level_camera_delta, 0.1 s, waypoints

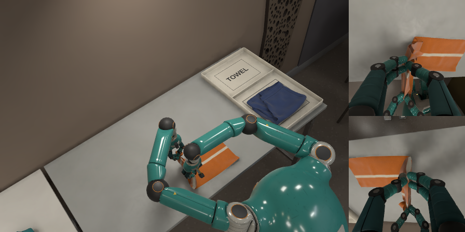R -15 1416 815, -1 99 15, -82 8 -57, 0, tips 0 -7 143, 12 8 145, -12 10 146. L -87 1420 917, 13 99 -4, 81 -8 59, 0, tips 0 5 143, 12 -7 146, -12 -6 145. Base. Camera 2367, -6 77 63, 100 7 0

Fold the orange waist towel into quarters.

R497506498500500501500t500511495i500490496m500489495 L497505498500500500500t500488494i500511496m500511495 B500500500
